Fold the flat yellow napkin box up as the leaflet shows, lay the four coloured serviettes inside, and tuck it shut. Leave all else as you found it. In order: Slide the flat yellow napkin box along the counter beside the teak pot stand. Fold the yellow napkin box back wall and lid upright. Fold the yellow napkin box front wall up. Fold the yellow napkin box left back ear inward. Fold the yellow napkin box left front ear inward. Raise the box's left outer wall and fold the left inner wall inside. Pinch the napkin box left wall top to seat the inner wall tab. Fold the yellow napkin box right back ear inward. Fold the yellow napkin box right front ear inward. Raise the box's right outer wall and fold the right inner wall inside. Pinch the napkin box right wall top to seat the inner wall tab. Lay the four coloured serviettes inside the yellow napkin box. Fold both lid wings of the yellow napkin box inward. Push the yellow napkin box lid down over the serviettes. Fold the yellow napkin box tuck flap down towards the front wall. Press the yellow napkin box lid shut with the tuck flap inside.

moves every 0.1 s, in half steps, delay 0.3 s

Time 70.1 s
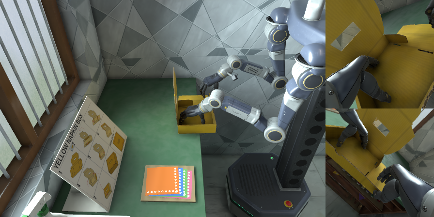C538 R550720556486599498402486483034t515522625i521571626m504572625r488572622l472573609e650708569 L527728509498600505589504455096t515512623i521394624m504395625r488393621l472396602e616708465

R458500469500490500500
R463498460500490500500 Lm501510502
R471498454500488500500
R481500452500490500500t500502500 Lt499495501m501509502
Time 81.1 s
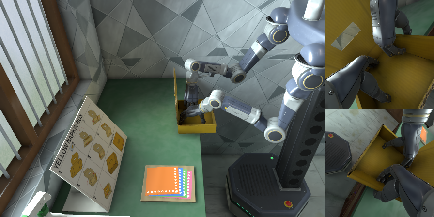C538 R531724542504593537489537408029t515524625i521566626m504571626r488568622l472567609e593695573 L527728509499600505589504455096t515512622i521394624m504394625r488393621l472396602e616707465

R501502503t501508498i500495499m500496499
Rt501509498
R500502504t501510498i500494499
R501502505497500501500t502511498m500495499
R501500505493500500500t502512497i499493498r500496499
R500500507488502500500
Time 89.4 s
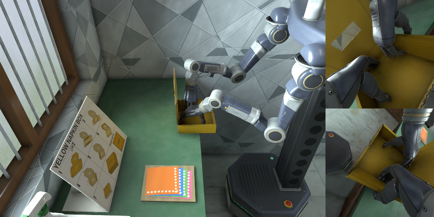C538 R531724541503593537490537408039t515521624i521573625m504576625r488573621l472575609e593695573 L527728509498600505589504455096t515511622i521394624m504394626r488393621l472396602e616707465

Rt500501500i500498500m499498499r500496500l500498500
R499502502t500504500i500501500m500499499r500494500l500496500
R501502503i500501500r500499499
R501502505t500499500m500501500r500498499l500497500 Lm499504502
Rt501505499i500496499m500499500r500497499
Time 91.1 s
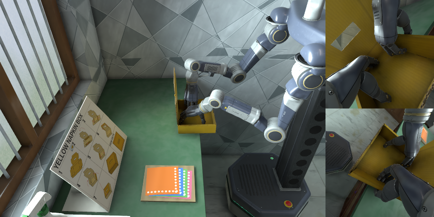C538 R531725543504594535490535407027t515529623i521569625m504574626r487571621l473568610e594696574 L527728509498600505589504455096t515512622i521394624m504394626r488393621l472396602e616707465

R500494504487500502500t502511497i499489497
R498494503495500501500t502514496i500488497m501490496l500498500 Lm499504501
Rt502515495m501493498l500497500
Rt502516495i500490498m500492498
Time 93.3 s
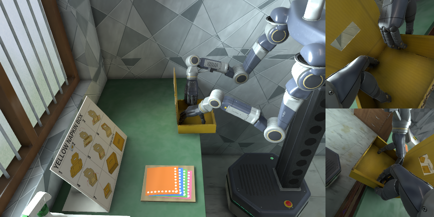C538 R531723544500600504490504401015t515534623i520563625m504565625r488565621l473561610e600699576 L527728509498600505589504455096t515512622i521394624m504394625r488393621l472396602e616707465

R498500503486500501500 Lm500504501
R498500503486502501500
R498500503486502501500
R498500503485502503500
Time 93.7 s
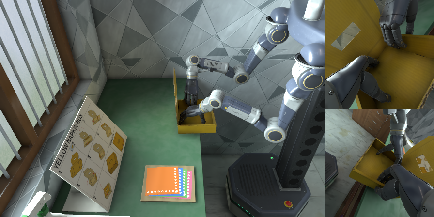C538 R531723544499600495490495401014t515535623i520563625m504564625r488565621l473562610e601700576 L527728509498600505589504455096t515511622i521394624m504393626r488393621l472396602e616707465

R498500503487502502500t504526488r500497499l500497499
hold
hold
Ri501482493l501495499 Lm499504502
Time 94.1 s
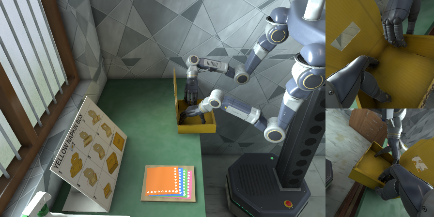C538 R531723544498599484490484402013t515536623i520562625m504564625r488565621l473563610e603700577 L527728509499600505589504455096t515511622i521394624m504393625r488393621l472396602e616707465

hold
hold
hold
hold
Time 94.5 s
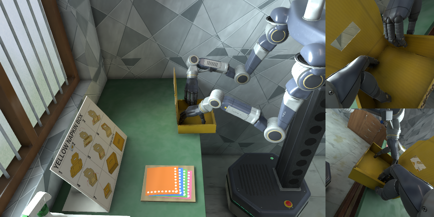C538 R531723544498599483490483402013t515536623i522562625m504564625r488565621l473563610e603700577 L527728509499600505589504455096t515511622i521394624m504393625r488393621l472396602e616707465

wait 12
Rt504525489
hold
hold
hold
hold
hold
hold
hold
hold
hold
hold
Lm500505502
hold
hold
hold
hold
hold
hold
Rm500490495r500496499l502496499
Lm499505502
hold
hold
Rt504524490l500497499
hold
Lt501497500
hold
hold
R499502495510500499500t502513496i499491497m500495498r500498499l500499500 Lt501496501
R500502488520500498500t500501500i500500501m500500501r500500501l500501500
R500502484523502497500t500499500i500502500m500502500r500502500l500502500
R500502479523502497500t500499499i500503500m500503500r500504500l500504500
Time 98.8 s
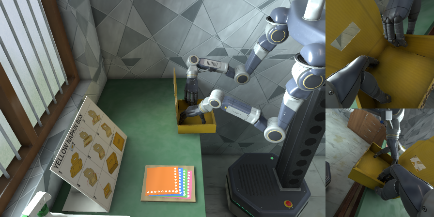C538 R531723544498599486490486401013t516535623i522562625m504563625r488564621l474563609e602700577 L527728509498600505589504455096t515512622i521394624m504393625r488393621l472396602e616707465

R499502478524500498500t500499499i500504499m500504499r500505500l500504500
R499502481523500497500t501495499i500508500m500508500r500508500l500509500
R499502486514500499500t501488499i500516499m500516500r500512500l499515500 Lt502496501
Rt501488499i499515499m500516500r500509500
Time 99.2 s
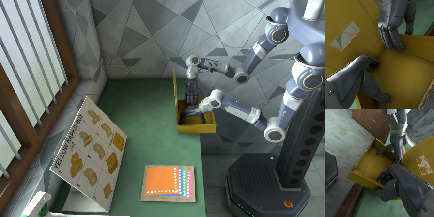C538 R531723542500600504489504401025t515526624i522565625m504567625r488568621l474566609e600699575 L527728509498600505589504455096t515512622i521394624m503394625r488393621l472396602e616707465

Rt501490500i499507500m500513500
Rt500496500m500503500
Rt500501501i500498501m500495501 Lm500505503
Rt499503500
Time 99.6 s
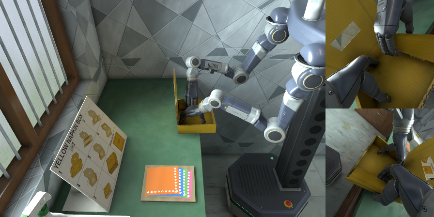C538 R531723540500599510489510401057t516512624i521581625m504586625r488579621l473581609e599698575 L527728509499600505589504455096t515512622i521394624m504393625r488393621l472396602e616707465

R500504500m500495500
R502504501501500498500t500502500l499500500 Lm500505502
hold
hold
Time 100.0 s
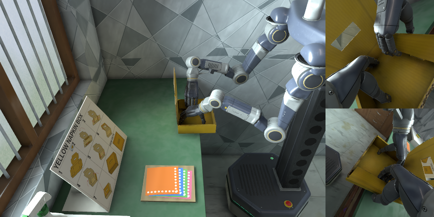C538 R531723540500599510489510401050t515514624i521579626m504579625r488580621l473581609e599698574 L527728509498600505589504455096t515511622i521394624m504393626r488393621l472396602e616707465

Rr499500501
Rr499499501
hold
Rr500498500
Lm499505501
hold
Rr501498499
Rt500501500i500498500l500499500
Rt500505500i500495500r500499500l500496500
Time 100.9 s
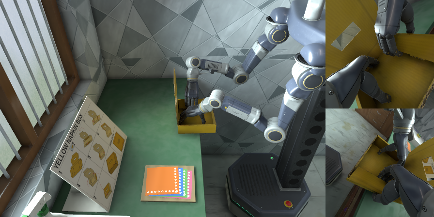C538 R532723540501599511489511401050t515515624i521579626m504579625r487580622l472581609e599698575 L527728509498600505589504455096t515512622i521394624m504393625r488393621l472396602e616707465

R499502502503500499500i500495500l500496500
R498504503507500500500t500501500i500499500l500495500
R498504503508500498500t501513498i499492498m500496499r500497499
R499504506508500498500t502525494i499485497m500492498r501495499
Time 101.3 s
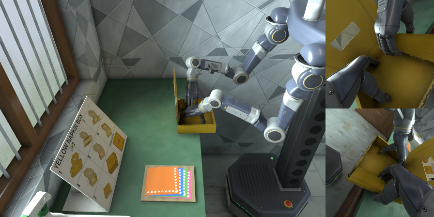C538 R532723540501599511489511401047t515517624i521577626m504579625r487581622l472578609e599698575 L527728509499600505589503455096t515512622i521394624m504393625r488393621l472396602e616707465

R498506508510500499500t503532491i499481496m500490498 Lm500505503
R499504506510502499500t502529491r500494500
R500502504507502500500t502527491i500479495m500488497r500494499l500497500
R498502503504500500500t502525492i500478495m500487497r500493499
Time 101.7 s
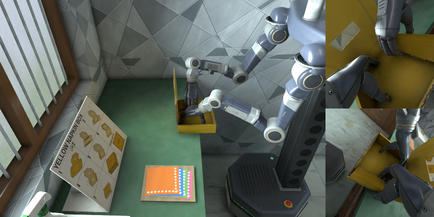C538 R532725542502598520490520402037t516525623i521576625m504578625r488580621l472575609e598698574 L527728509499600505589504455096t515512622i521394624m504393625r488393621l472396602e616707465

Lm499505502
Rt502522493r500494499
Rr500494499
Rt502524492i499483495m500491498r500497500l500497500
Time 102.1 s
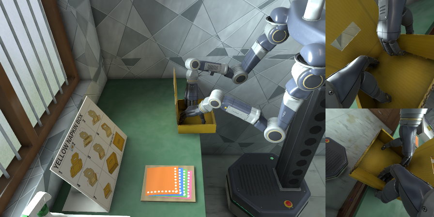C538 R531726543503597523490523403030t515529622i522573625m504575625r487577621l472572609e597697574 L527728509498600505589504455096t515512622i521394624m504394625r488393621l472396602e616707465

Rt502524491m500495500r500498500l500494500
Rt502524491m500494500r500498500l500494500
Rt502526490i499486496m500493499r500497500l500495500 Lm500505502
Rt502527489m500493498l500496500
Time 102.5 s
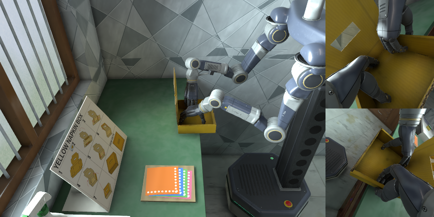C538 R531725543502597522489523403016t516533623i521562624m504565623r488571620l472568609e597697575 L527728509498600505589504455096t515512622i521394624m503394625r488393621l472396602e616707465

Ri500486496m500492498r500498500
Rr500498500
Rr500498500 Lm501505502
hold
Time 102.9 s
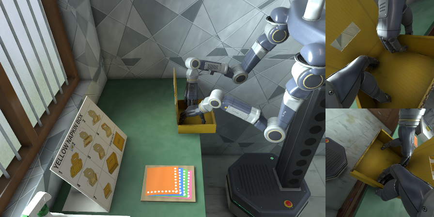C538 R531725543502597522489522403015t515533623i521561624m504564624r488568620l473563609e597697575 L527728509498600505589504455096t515512622i521394624m503394625r488393621l472396602e616707465

Rt503528488m501493497r500498500
hold
hold
R501502498488500500500r500498500
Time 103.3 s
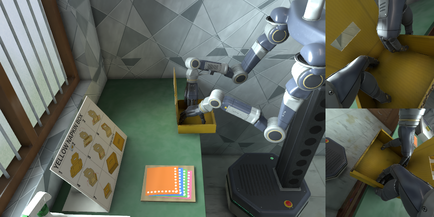C538 R531725543502597522489522403014t516533623i522560624m504563624r488567620l473563609e597697575 L527728509498600505589504455096t515512622i521394624m504394625r488393621l472396602e616707465

R501502503477500503500
R501502503476500502500r500498500
R501502503476498502500t502527488i498485494m500491496r500498500l500497500
R502502501478498501500
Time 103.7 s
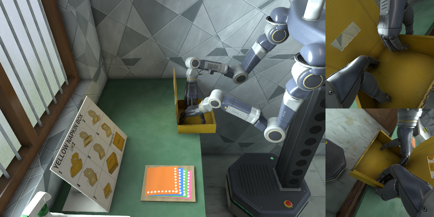C538 R531725544501599514489514402012t516535623i522560624m505563624r488564620l473563609e599699575 L527728509498600505589504455096t515512622i521394624m504394625r488393621l472396602e616707465

R502502501478500501500t502525489r500497499
R499500502481500501500l501497499
R499500502483500502500i500486495l501496499
R499500502483500502500
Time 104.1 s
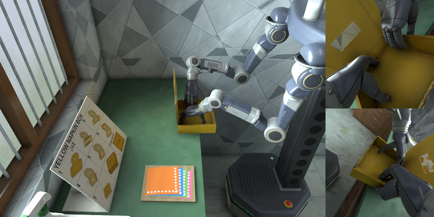C538 R532725545499600496489496401008t515538622i520559624m505561623r487563621l472562610e602700576 L527728509498600505589504455096t515512622i521394624m504394625r488393621l472396602e616707465

R500498500486502501500t502522491m500493497r500499500
R498498499490502501500l501495499 Lm499505501
hold
Ri500489496r500498500
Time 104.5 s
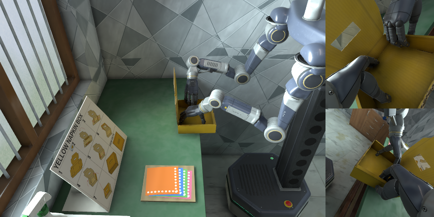C538 R532725545499599486490486402005t515539622i520557624m505559623r487562620l472563610e603701577 L527728509498600505589504455096t515512622i521394624m504394625r488393621l472396602e616707465

R499500497l502494498 Lm500505502
hold
Rr501497499 Lm500505503
Rm500493496l501495499
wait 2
Rt502521491
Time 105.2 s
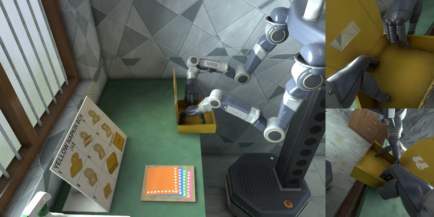C538 R532725545498599484490484402005t515539622i521557624m504559623r488561621l473563610e603701577 L527728509499600505589503455096t515512622i521394624m504393625r488393621l472396602e616707465

R499500497504502500500
R499502495516502500500
R498504492526502499500
R499506490530500496500
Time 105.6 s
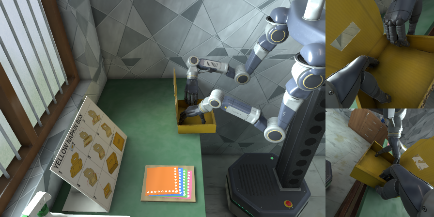C538 R532725545498599486490486402004t515539622i521557624m504559623r488561621l472563610e603701577 L527728509498600505589504455096t515512622i521394624m504394625r488393621l472396602e616707465

R498508492527500497500i500490496
R499508495515502497500
R499508497505502499500i499491496
hold
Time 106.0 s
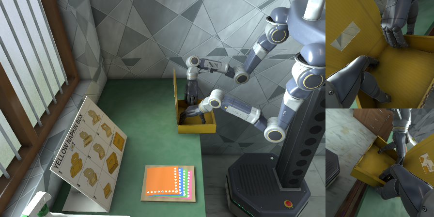C538 R531725544500600508490507401005t516538623i521556624m504558622r488560620l473560609e600699576 L527728509498600505589504455096t515511622i521394624m504393625r488393621l472396602e616707465

Lt502497500
hold
R499506497t501516494i500494498m500496498r500499500 Lm500506502
R499496497t500505498i500498499m500499499r500499500l500499500 Lt503497501
R499484497498500499500t500499500i500501500m500501500r500501500l500501500
R499472497491500499500t500498500i500502500m500502500r500503500l500503500
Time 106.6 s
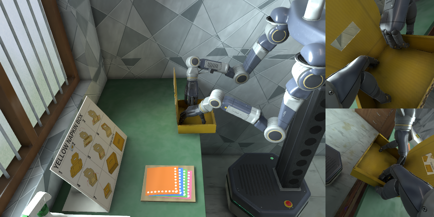C538 R532725544500600509489509401005t516538623i520557624m504558622r488560620l473560609e600699576 L527728509498600505589504455096t515511622i521394624m504393625r488393621l472396602e616707465

R499462502485502503500t500498499i500504500m500504500r500504500l500504500
R501452503480500502500t500497499i500505500m500505500r500505500l500506500
R502452508476500502500t500489500i500510501m500509502r500508501l500511500
R505474519466500503500t500489501i500509501
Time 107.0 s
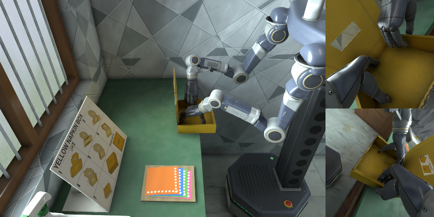C538 R531721544500600504489504401011t515534623i521558624m504560622r488562620l473562609e599699576 L527728509498600505589504455096t516512622i521394624m504394625r488393621l472396602e616707465

R509500528459500504500i500507501m500505502
R511514529460500502500t500497501m500503502r499502500l500502500
R508518526467500502500l500501500
R505520515483500502500
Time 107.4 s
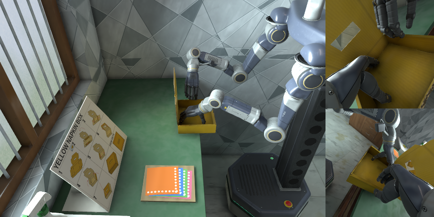C538 R532713546497598481489481402030t515524623i521569625m504569624r488570621l473572609e602700578 L527728509498600505589504455096t516512622i521394624m504394625r488393621l472396602e616707465

R502522504496500500500i500501500
R500522500
R498524499
R498530499
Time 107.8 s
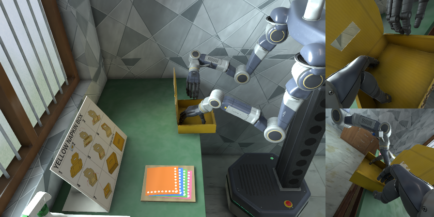C538 R534717550495592462490462408034t515522624i521571625m504571626r487571621l473574609e605702578 L527728509498600505589504455096t516512622i521394624m504394625r488393621l472396602e616707465

R498536499
R498534499m500497501
hold
Ri501497500m500495502 Lm500507502
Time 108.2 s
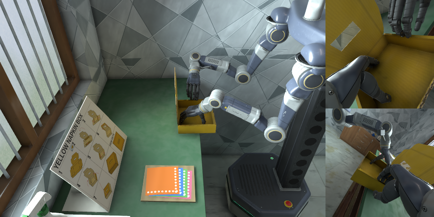C538 R534718550494592460491460409037t515522624i521573625m504574624r487571621l473574609e606702578 L527728508499600505589504455096t515511622i521394624m504393625r488393621l472396602e616707465

Ri501496500r500500501
Ri500495500m499494502 Lm500508502
Rm499493502
Ri500495500m499493502
R498532499i500495500m499493502
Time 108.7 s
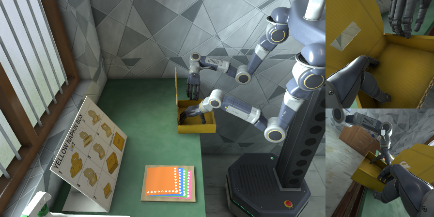C538 R534718550493591459491459409036t515522624i521573626m504574625r487572622l473574609e606702578 L527728508499600505589503455096t515511622i521394624m504392625r488393621l472396602e616707465

Ri500495500m500492502 Lm500509502
Ri500495500
hold
Ri500495499m499491501
Lt503498500m500510502
Ri500495499
Rm500491501
hold
Lm500511502
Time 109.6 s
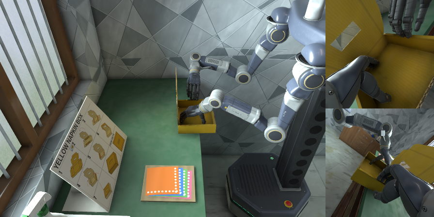C538 R534718550493591459491459409035t515522624i521571626m504572626r487572622l473574609e606702578 L527728508499600505589503455096t515511622i521394624m504392625r488393621l472396602e616707465

hold
hold
Rm500491500
Lm500512502
hold
hold
hold
Lm500513503
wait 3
Ri500497499
Rm499491500 Lm500514502
hold
hold
Rm500490500
hold
Lt503497501
Ri500498500 Lm500515502
hold
hold
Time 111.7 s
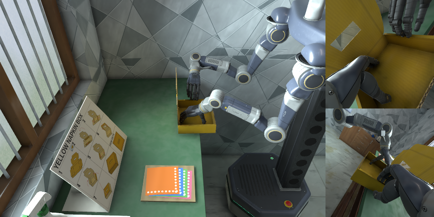C538 R534718550493591459492459409035t515522624i522571625m504572625r487572622l473574609e606702578 L527728508498600505589504455096t516511622i521394624m504393625r488393621l472396602e616707465

hold
hold
hold
Ri500498500
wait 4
Rm500490500 Lm501515503
hold
Ri501498500
Lm500516502
hold
hold
Ri500498500
R497522501t500491500i500508500m500500501r500509500l500509500 L510522499t500493503i500508502m500510501r500506500l500503502
R496498500t500484500i500518500m500504502r501513500l500515500 L515502497m500507500
R497478498i500520499m500506501r500512500 L518480497t499495502m500505500r500506500l500504502
R499462497i499510500m499509501r500509499 L515456495i500501500m500506500
R506460490504506500500i499501500m500512499l500502500 L509432480501496498500t500494501i500502500m500500501l500502501
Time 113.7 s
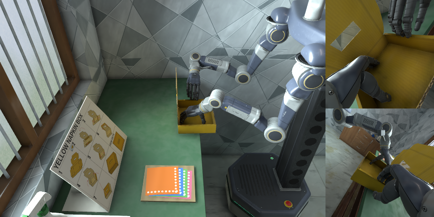C538 R534718550495592461490460409047t515514624i522579626m504573626r487579622l472583610e605702578 L528728508500600505589502455094t515507624i521400626m504395625r488398621l472398603e616708465

R509470477505520499500i500497500 L506418457500490500500t500487502i500505501m500501501
R510482459506538497500 L501418434500486500500t500501500i500499500m500501500
R512486440509556496500i500499500 L499432414500484500500
R512488431509564496500 L495456405500484500500t500508498i500497499
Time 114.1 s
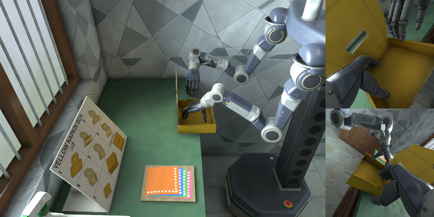C538 R534710548494593464483464408066t515506624i521588625m504586626r487588621l472590609e606702577 L530715504502600505591501458083t515499626i521404626m504399626r488400621l472401605e612707465

R512492431508568498500 L490482402500484500500
R506498437504566500500 L478498397498486499500
R497506445502562501500 L464504390497488501500
R487518451499560502500 L452504383499488502500
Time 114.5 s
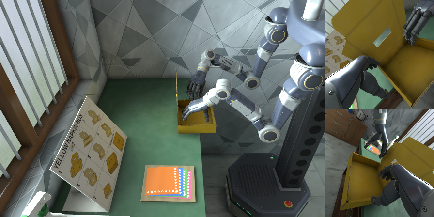C538 R535708534483596477442471424067t515506624i521587625m504588626r487588621l472590609e621707571 L529704483501600505595501470089t515505624i521401625m504401625r488401621l472401605e608705463

R479528453499560502500 L443506379498486503500
R474534457499556502500 L436506378498486503500
R473534463498550503500 L433506380497488505500
R470536471498544503500 L431506387497490505500
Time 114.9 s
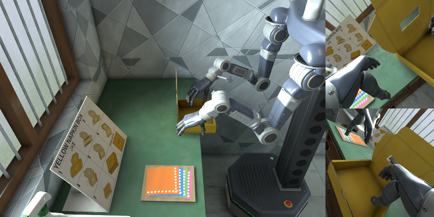C538 R532711523474596487414471458067t515506624i521587625m504588626r487588621l472590609e629709569 L518705458499600504598501480090t515505624i521401625m504401625r488401621l472401605e602703458

R472540477501540503500 L431506396495490504500
R472536484501534503500 L430506409495490504500
R472530489500526504500 L435508424497492505500
R466520494499516502500 L443510442498494503500
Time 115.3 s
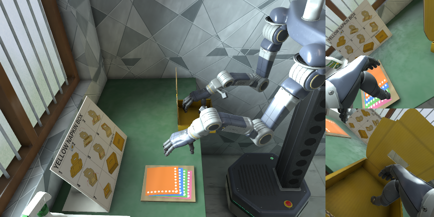C538 R525719516469595497406469489067t515506624i521587625m504588626r487588621l472590609e625708566 L502707432497600503599503488090t515505624i521401625m504401625r488401621l472401605e591695450

R462508499 L452510463496496502500
R456502505 L462514483
R453500505 L470522496497500498500
R450498503 L475532504498500496500
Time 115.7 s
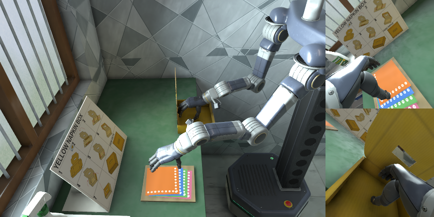C538 R518724514468595501405468502067t515506624i521587625m504587626r487588621l472590609e618706562 L489709418495600501600505492090t515505624i521401625m504401625r488401621l472401605e582686444

R445498503 L478540506499500495500
R441498503 L488534505499500495500
R438500504 L496514502
R456494505
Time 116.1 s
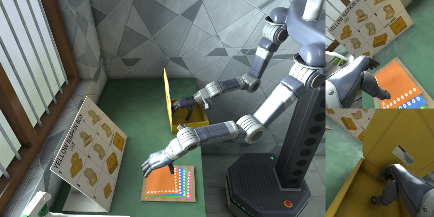C538 R504724515468595501405468502067t515506624i521587625m504587626r487588621l472590609e610703559 L483717417500600500600501492090t515505624i521401625m504401625r488401621l472401605e578682443

R493486505
R519478507
R528470507
R530454524498498496500
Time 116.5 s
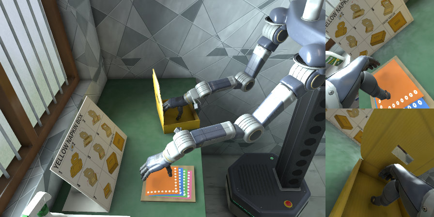C538 R497723515468595501405468502067t515506624i521587625m504587626r487588621l472590609e603700558 L482718417500600500600500492090t515505624i521401625m504401625r488401621l472401605e578682443

R533436551495494488500
R532422581492490482500
R527414601488488477500 L502498504
R517424607486490476500
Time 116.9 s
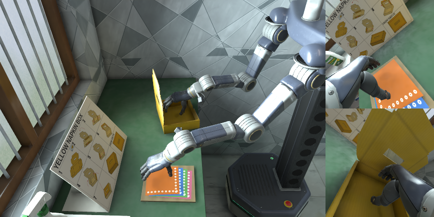C538 R504711523473596497404473500067t515506624i521587625m504587626r487588621l472590609e605702560 L482718417500600500600500492090t515505624i521401625m504401625r488401621l472401605e578682443

R505442600487494479500
R495458594488496481500
R489466588488498484500
R485468579487500486500
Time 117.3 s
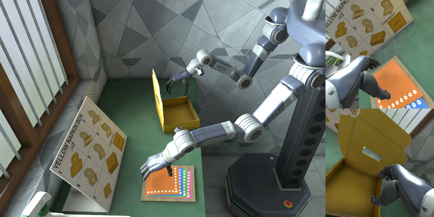C538 R507697542488599488401487496067t515506624i521587625m504587626r487588621l472590609e599699565 L482718418500600500600500492090t515505624i521401625m504401625r488401621l472401605e578682443

R480466562486500488500
R467460546486502488500
R451454529486504488500
R431444520488508489500
